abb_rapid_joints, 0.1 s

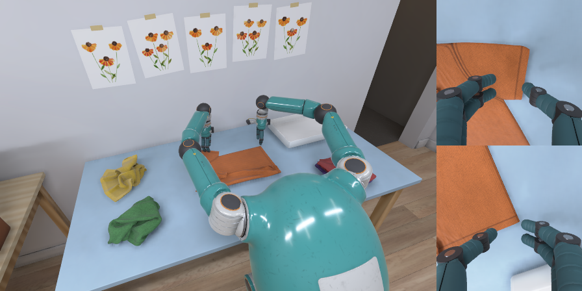R joints 127 52 -87 70 103 -87 67, 632 -147 65, 0 0 -100, 93 -37 0, 34, tips 0 -26 146, 12 25 147, -12 25 146. L joints 121 40 -74 45 -89 94 4, 688 149 58, 1 0 -100, 88 -47 1, 37, tips 0 27 146, 12 -27 147, -12 -26 147. Torso joints 321. Base. Camera -324 360 843, 77 -21 -60, -30 -95 -6
T_ROB_R: MoveAbsJ [126.7,52.4,-87.3,70.5,103.4,-87.0,66.7], vmax, fine, tool0;
T_ROB_R: g_MoveTo 34.1;
T_ROB_R: Set_thumb [0.0,-26.1,145.7];
T_ROB_R: Set_index [11.5,25.1,146.6];
T_ROB_R: Set_middle [-11.5,25.1,146.5];
T_ROB_L: MoveAbsJ [121.0,40.3,-73.5,45.3,-88.7,94.2,3.5], vmax, fine, tool0;
T_ROB_L: g_MoveTo 36.7;
T_ROB_L: Set_thumb [0.0,27.2,145.9];
T_ROB_L: Set_index [11.5,-26.8,146.7];
T_ROB_L: Set_middle [-11.5,-26.5,146.7];
Set_torso [321.4];
Set_base [0.0,0.0,0.0];

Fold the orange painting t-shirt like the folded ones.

T_ROB_R: MoveAbsJ [125.2,52.0,-86.8,70.8,102.4,-86.1,60.7], vmax, fine, tool0;
T_ROB_R: g_MoveTo 33.4;
T_ROB_R: Set_index [11.5,24.9,146.6];
T_ROB_R: Set_middle [-11.5,24.9,146.5];
T_ROB_L: MoveAbsJ [120.3,38.9,-73.8,42.9,-89.1,93.1,1.7], vmax, fine, tool0;
T_ROB_L: g_MoveTo 34.7;
T_ROB_L: Set_thumb [0.0,26.1,146.0];
T_ROB_L: Set_index [11.5,-25.0,146.7];
T_ROB_L: Set_middle [-11.5,-26.5,146.8];
